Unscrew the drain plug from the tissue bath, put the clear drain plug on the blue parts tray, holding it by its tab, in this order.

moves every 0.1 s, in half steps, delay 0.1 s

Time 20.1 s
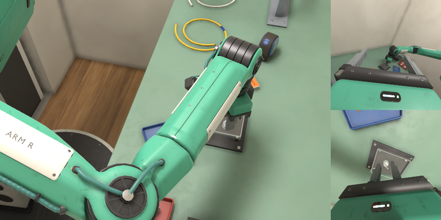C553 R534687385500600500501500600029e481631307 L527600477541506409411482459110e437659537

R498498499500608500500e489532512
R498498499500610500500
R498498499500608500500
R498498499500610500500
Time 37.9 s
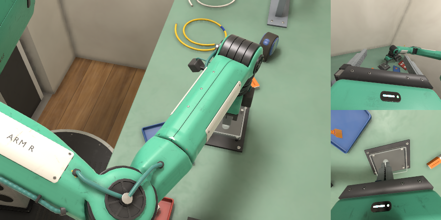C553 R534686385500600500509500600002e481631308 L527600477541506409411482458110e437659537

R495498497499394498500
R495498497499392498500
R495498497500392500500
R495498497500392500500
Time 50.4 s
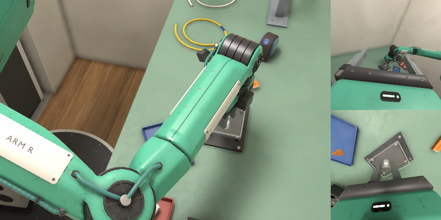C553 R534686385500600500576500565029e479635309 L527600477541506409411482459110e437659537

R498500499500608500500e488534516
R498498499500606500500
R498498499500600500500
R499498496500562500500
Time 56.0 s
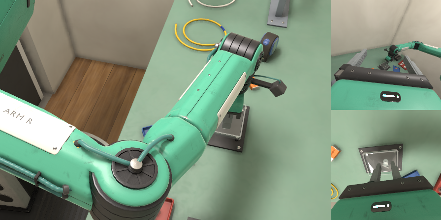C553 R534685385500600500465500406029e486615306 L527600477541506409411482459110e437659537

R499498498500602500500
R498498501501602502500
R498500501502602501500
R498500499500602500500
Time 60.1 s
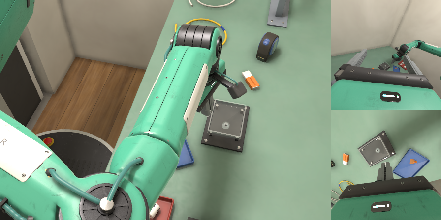C553 R518673381519598505442515420002e477611288 L527600477541506409411482459110e437659537

R442510485512524482500 L498498499
R442516485513524482500
R444520485514522484500
R448526486511518487500
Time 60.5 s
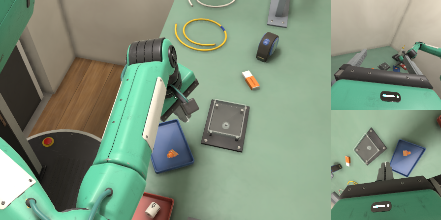C553 R506676378534594510432532434002e469617280 L527600477541506409411482459110e437659537

R457530487509514489500
R471532492508510491500
R484530494505508495500
R493518496
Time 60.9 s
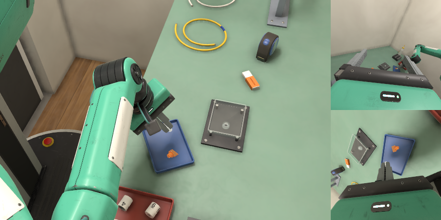C553 R498682376542590512428541444002e464625277 L527600477541506409411482459110e437659537

hold
hold
hold
hold
R501510502
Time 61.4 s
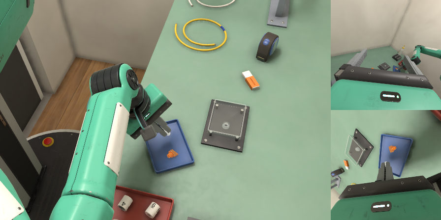C553 R497684375543590512428542445002e463625277 L527600477541506409411482459110e437659537

R503520503
R501522502
R498518501
R499514498
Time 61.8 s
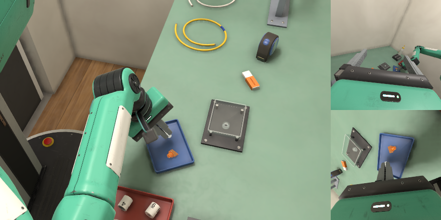C553 R498688376543590512428542445002e463628278 L527600477541506409411482458110e437659537

R499510498
R498506499502500499500
R498504499
R498502499
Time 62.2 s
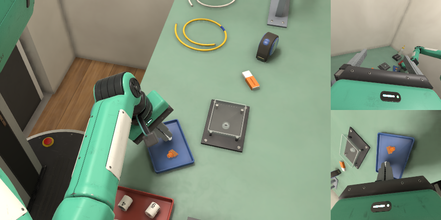C553 R498690376543589513428543445002e462629278 L527600477541506409411482458110e437659537

hold
hold
R498502499500500500525
hold
hold
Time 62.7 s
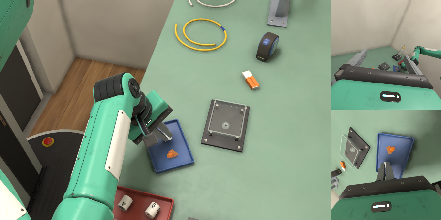C553 R498691376543589513428543445027e462629278 L527600477541506409411482459110e437659537

hold
R498494499
R496488499
R493476498
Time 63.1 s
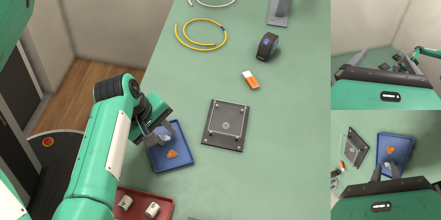C553 R498690376543589513428543445027e462629278 L527600477541506409411482459110e437659537

R491464496500500500503
R486452496500500500534
R484436494
R482426495500500500540
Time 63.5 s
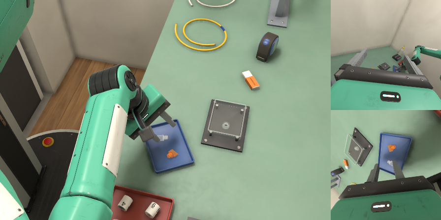C553 R496681376543589513428543445060e463624276 L527600477541506409411482459110e437659537

R480424495500500500533
R484432494500500500528
R488448495
R491468496
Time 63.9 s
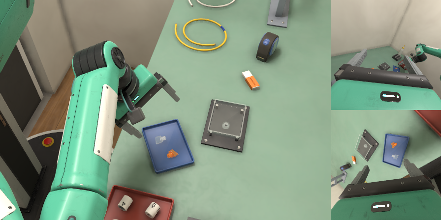C553 R493666375543589513428543445110e464617275 L527600477541506409411482459110e437659537

R495486497
R498496499
hold
hold
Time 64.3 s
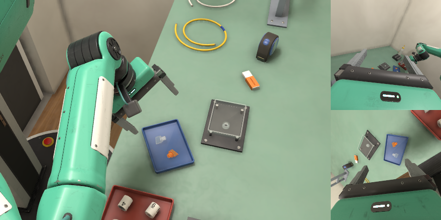C553 R492663374543589513428543445110e465616275 L527600477541506409411482459110e437659537

hold
hold
hold
hold
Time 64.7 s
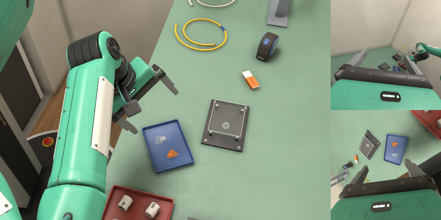C553 R492663374543589513428543445110e465616275 L527600477541506409411482459110e437659537

hold
hold
hold
hold
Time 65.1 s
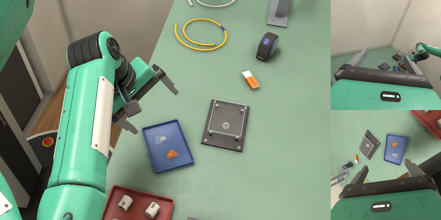C553 R492663374543589513428543445110e465616275 L527600477541506409411482458110e437659537

done
